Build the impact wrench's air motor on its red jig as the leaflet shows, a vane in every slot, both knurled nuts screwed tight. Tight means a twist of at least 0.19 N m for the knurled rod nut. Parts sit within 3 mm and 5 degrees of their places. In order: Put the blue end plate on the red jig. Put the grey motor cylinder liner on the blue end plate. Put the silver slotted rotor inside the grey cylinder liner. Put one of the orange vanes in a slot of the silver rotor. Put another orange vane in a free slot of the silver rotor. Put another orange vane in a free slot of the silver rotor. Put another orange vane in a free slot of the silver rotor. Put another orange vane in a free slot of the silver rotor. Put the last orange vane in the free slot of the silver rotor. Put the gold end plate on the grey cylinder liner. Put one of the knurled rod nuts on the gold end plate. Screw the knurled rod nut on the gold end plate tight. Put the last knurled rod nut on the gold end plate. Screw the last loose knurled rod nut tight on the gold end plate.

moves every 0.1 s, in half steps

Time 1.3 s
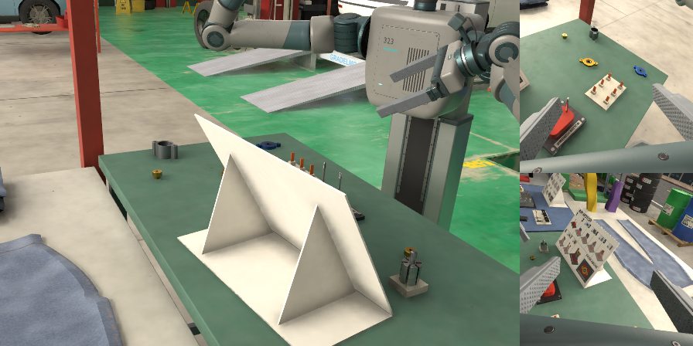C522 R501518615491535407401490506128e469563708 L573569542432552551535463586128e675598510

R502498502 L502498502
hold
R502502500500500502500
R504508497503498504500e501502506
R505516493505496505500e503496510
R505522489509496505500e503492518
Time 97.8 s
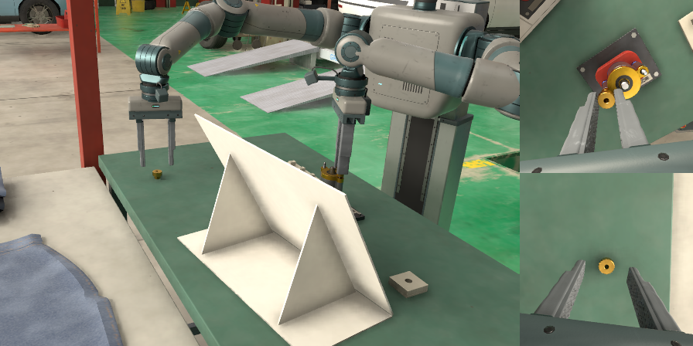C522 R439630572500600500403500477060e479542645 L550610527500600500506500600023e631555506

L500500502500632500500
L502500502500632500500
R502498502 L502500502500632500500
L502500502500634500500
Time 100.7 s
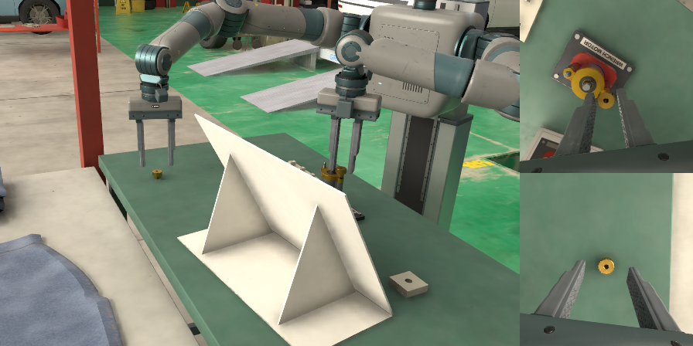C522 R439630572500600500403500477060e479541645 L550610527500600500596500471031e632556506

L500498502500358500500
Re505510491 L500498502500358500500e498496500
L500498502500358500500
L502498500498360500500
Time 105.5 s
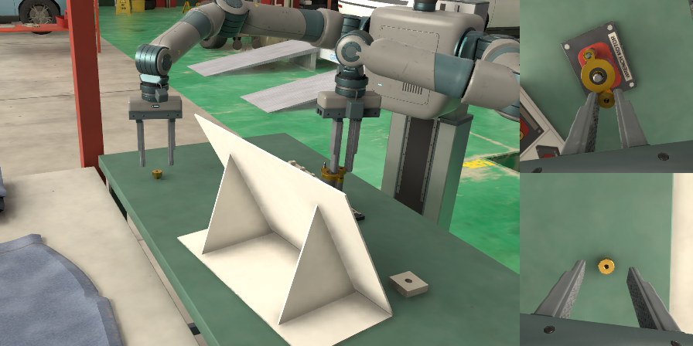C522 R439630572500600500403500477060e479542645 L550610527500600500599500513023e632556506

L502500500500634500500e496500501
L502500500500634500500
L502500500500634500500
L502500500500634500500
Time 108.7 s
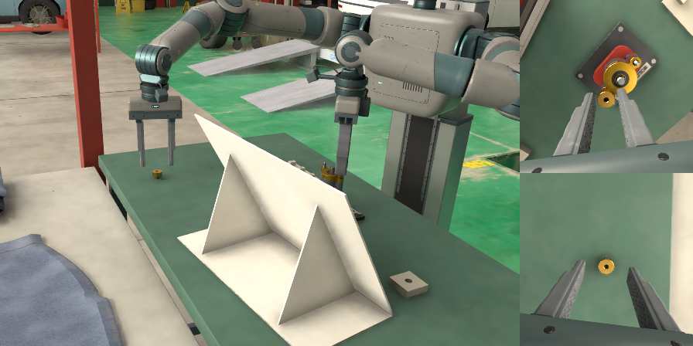C522 R439630572500600500403500477060e479541644 L550610527500600500512500599032e632555506

L502498502498368500500
L502498502498368500500
L502498502500368500500
L502498502500368500500
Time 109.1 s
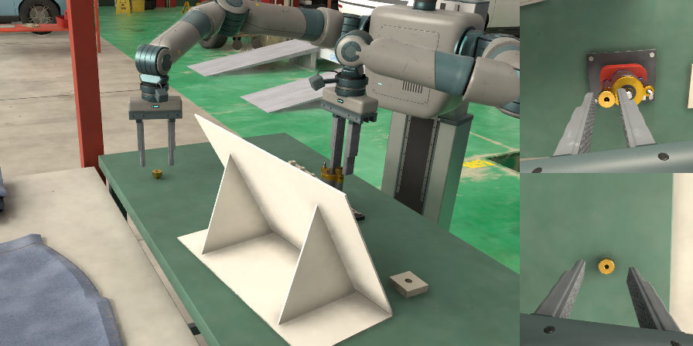C522 R439630572500600500403500477060e480541644 L550610527500600500447500585032e632554505

L500498502500368500500
L500498502500368500500
L500498502500368500500
L502498502500368500500
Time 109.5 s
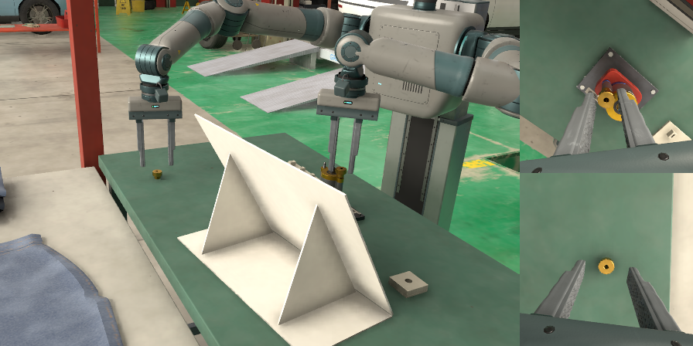C522 R439630572500600500403500477060e480541644 L550610527500600500401500514032e632554506

Re505510489 L502498502500372500500e498494500
L502498502500386500500
L502498502498406500500
L502498502498440500500
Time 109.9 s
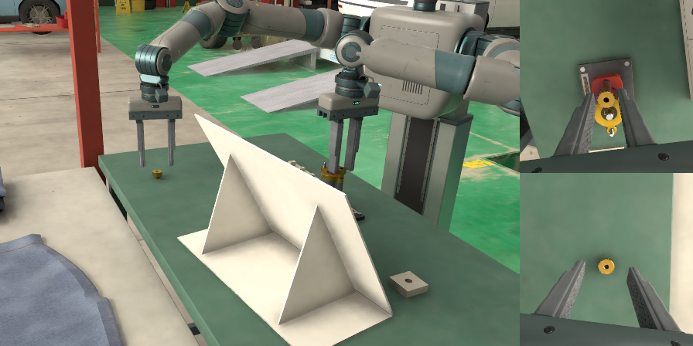C522 R439630572500600500403500477060e480541644 L550610527500600500415500448032e632553505

hold
hold
hold
hold
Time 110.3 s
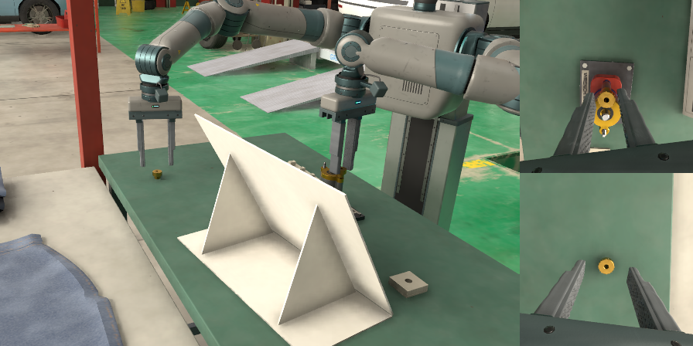C522 R439630572500600500403500477060e480541644 L550610527500600500422500437032e632553505

L502498502500526500479
L502498502500554500500
L502498502500590500500
L502498502500612500500
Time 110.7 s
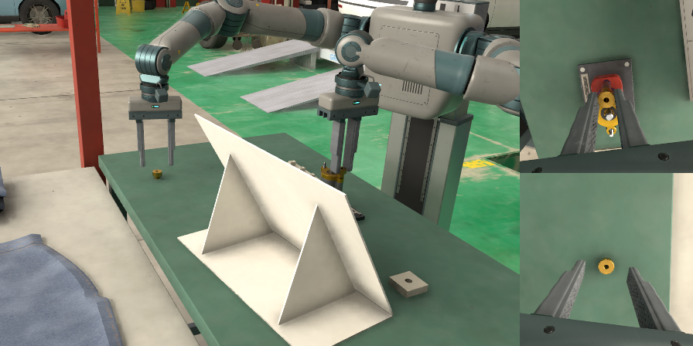C522 R439630572500600500403500477060e480541644 L550610527500600500409500459023e632553505

L502498502500626500500
L502498502500630500500
L502498502500632500500
L502498502500632500500
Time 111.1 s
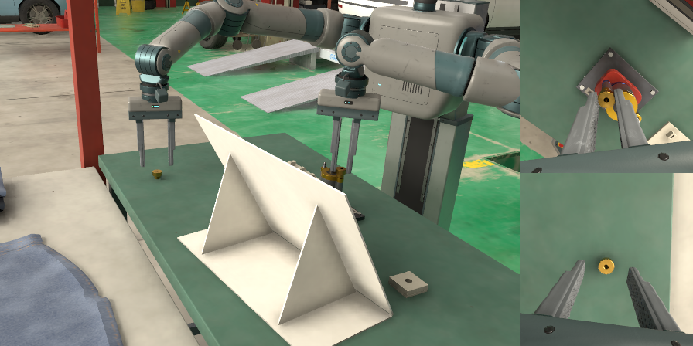C522 R439630572500600500403500477060e480541644 L550610527500600500405500532023e632554505

L502498502500632500500
L502498502500632498500
L502498502500632498500e496500501
Re501514494 L502498502500632500500
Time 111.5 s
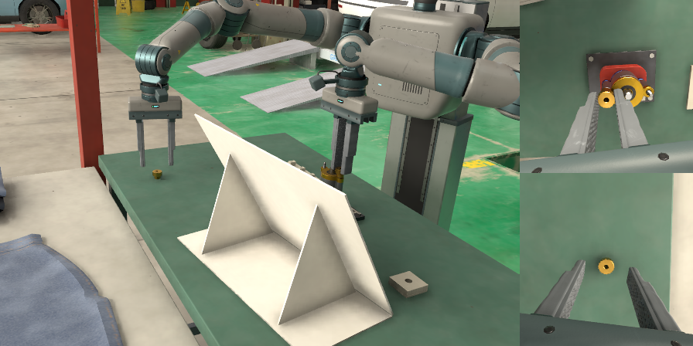C522 R439630572500600500403500477060e480540644 L550610527500600500455500589023e632555506

L502498502500632500500
Re501522494 L502498500500632500500e496502501
L502498500500632500500
L502498500500632500500
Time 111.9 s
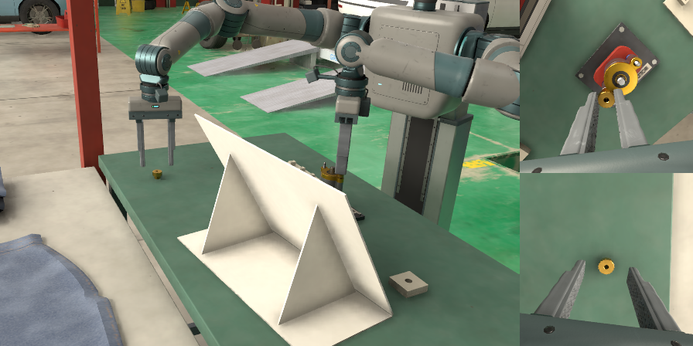C522 R439630572500600500403500477060e479541645 L550610527500600500530500595023e632555505

L502498500500632500500
L502498500500632500500
L502498500500632500500
L502498500500632500500
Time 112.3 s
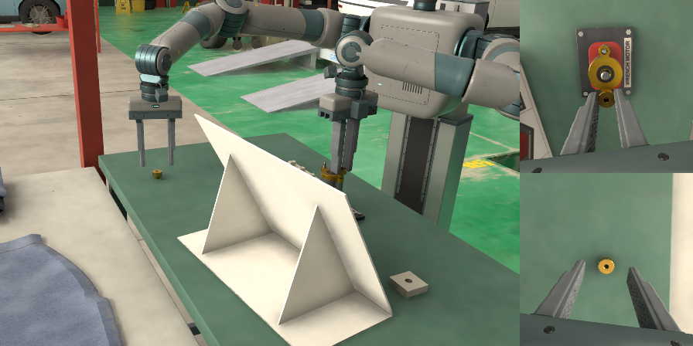C522 R439630572500600500403500477060e479542645 L550610527500600500588500547023e632555505

L502498500500632500500
L502498500498632500500
L502498500498632500500
L502498500498632500500
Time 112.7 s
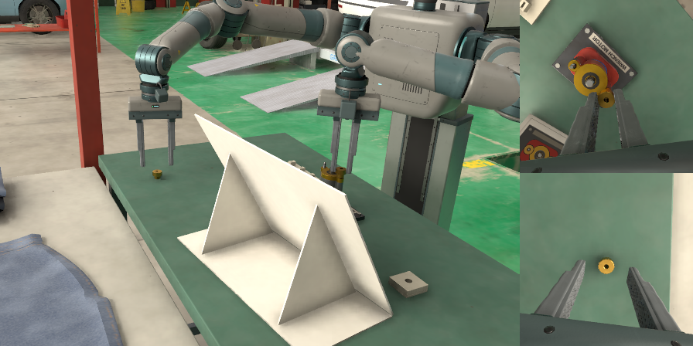C522 R439630572500600500403500477060e479542645 L550610527500600500596500471023e632556505

L502498500500632500500
L502498500500632500500e496500501
L502498500500632500500
L502498500500630500500
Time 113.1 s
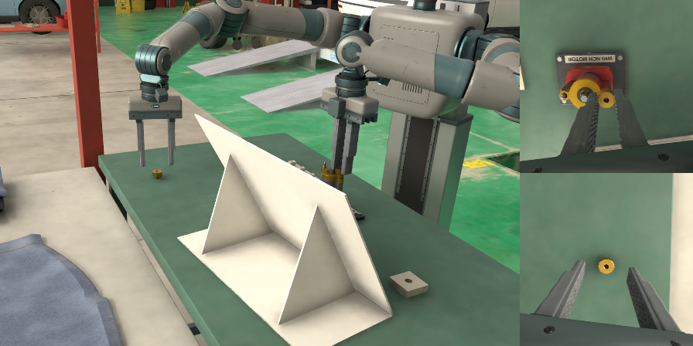C522 R439630572500600500403500477060e479541645 L550610527500600500548500412023e632556505

L502498502500616500500
L502498502500594500500
L502498502500560500500
hold
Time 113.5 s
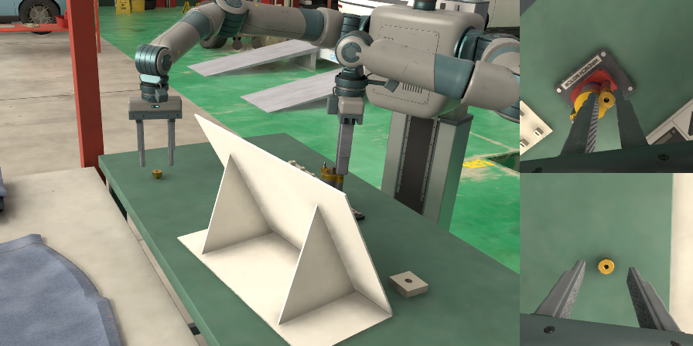C522 R439630572500600500403500477060e479541645 L550610527500600500492500400023e632556506

hold
hold
hold
L502498500500472500515
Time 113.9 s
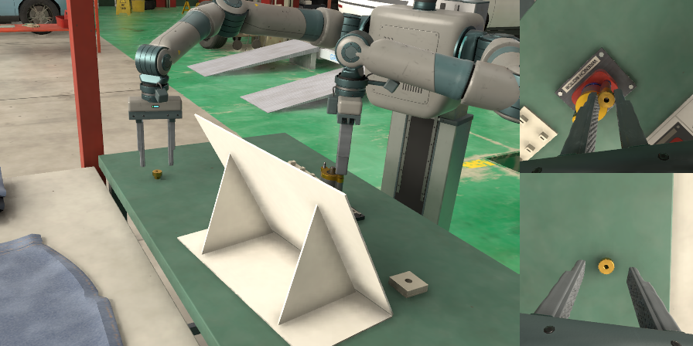C522 R439630572500600500403500477060e479541645 L550610527500600500488500401023e632556506

L502496500500442500508
L502496500500404500500
Re505510489 L502496502500382500500e496494501
L502498502500366500500
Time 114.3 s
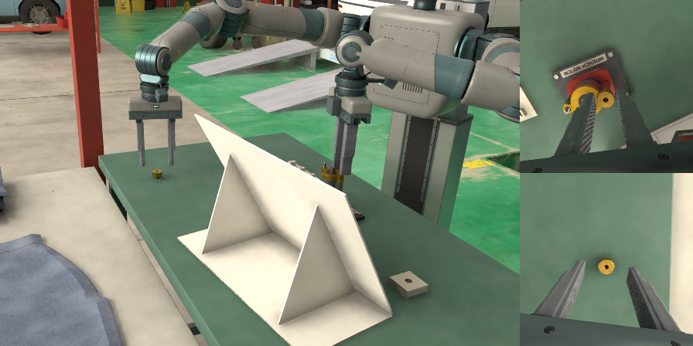C522 R439630572500600500403500477060e479541645 L550610527500600500533500405031e632556505

L502498502500360500500
L502498502500358500500
L502498502500360500500
L502498502500360500500
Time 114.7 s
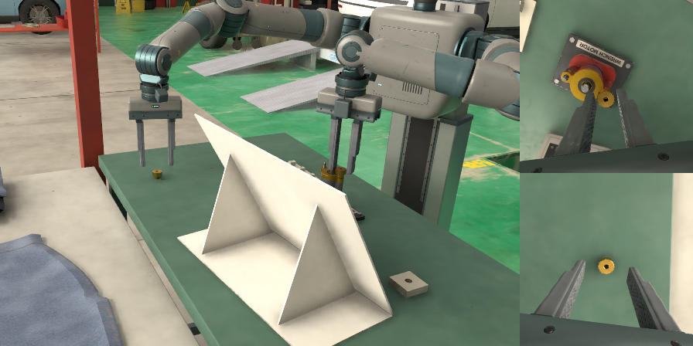C522 R439630572500600500403500477060e479541645 L550610527500600500591500460031e632555505

L500498502500360500500
L500498502500358500500
L502498502500358500500
L502498502498358500500
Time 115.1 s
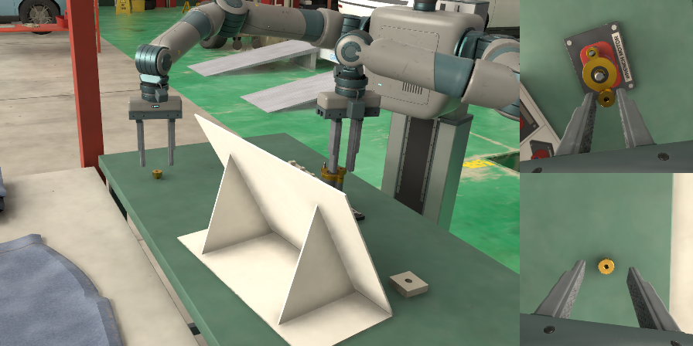C522 R439630572500600500403500477060e479541645 L550610527500600500592500540031e631555506

L502498502498360500500e500496500
L502498502500360500500
L502498502500360502500
L502500502500358500500
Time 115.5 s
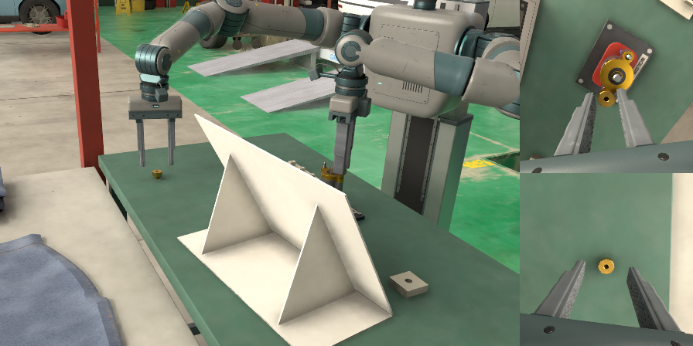C522 R439630572500600500403500477060e479541645 L550610527500600500532500595031e632555505

L502500502500358500500
L500498502500358500500
Re505510489 L502498502500358500500e498494500
L502496500498360500500
